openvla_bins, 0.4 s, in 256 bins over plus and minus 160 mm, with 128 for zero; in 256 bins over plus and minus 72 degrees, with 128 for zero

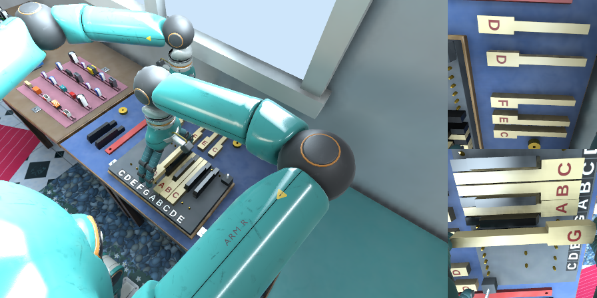R -140 27 622, -7 59 81, -58 63 -51, 126, tips 0 -82 141, 12 82 142, -12 82 142. L -123 -130 743, -8 58 81, 60 -62 51, 126, tips 0 89 136, 12 -88 137, -12 -88 138. Base. Camera 619, 7 -57 -82

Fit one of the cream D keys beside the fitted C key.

123 128 136 128 128 128 255 128 128 128 128 128 128 128 128 128 128 132 162 127 127 127 255 128 128 128 128 128 128 128 128 128 128 128 128
